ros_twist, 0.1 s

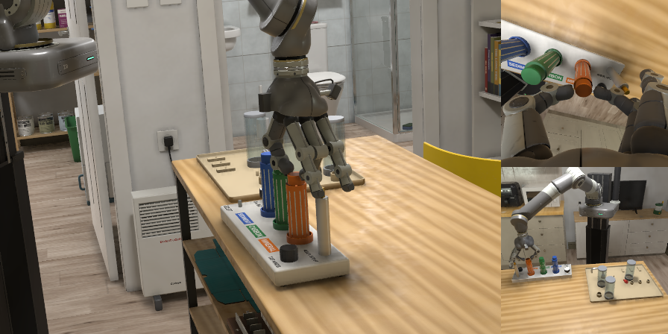R 679 -240 151, 0 -4 -100, 70 -71 3, 32, tips 0 -30 157, 30 103 173, 0 25 160, -30 103 173. Base. Camera 951 -1618 534, -24 94 -25, 97 23 -7

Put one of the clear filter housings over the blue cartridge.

twist: {linear: {x: 0.000, y: 0.000, z: 0.000}, angular: {x: 0.00, y: 0.00, z: 0.00}}
gripper: {position: 0.040}
thumb: {thumb_x: 0.000, thumb_y: 0.000, thumb_z: 0.000}
index: {index_x: 0.000, index_y: 0.017, index_z: -0.014}
middle: {middle_x: 0.000, middle_y: 0.000, middle_z: 0.000}
ring: {ring_x: 0.000, ring_y: 0.047, ring_z: -0.043}
cmd_vel: {linear: {x: 0.000, y: 0.000}, angular: {z: 0.00}}
